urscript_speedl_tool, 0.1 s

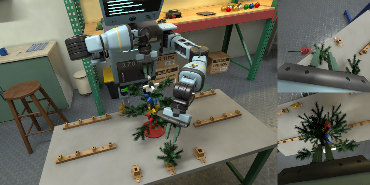R 13 405 758, 5 98 -20, 97 0 24, 11. L 89 558 460, -29 86 -41, -81 0 59, 26. Base. Camera 769, -5 56 83, 100 9 0

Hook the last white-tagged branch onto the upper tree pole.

speedl(in_tool([-0.020, 0.004, 0.020, -0.06, 0.05, 0.06]), a=5) # right
rq_move(255) # right
speedl(in_tool([-0.015, 0.000, 0.024, 0.00, 0.00, 0.00]), a=5) # left
rq_move(195) # left
set_base([0.000, 0.000, 0.00])
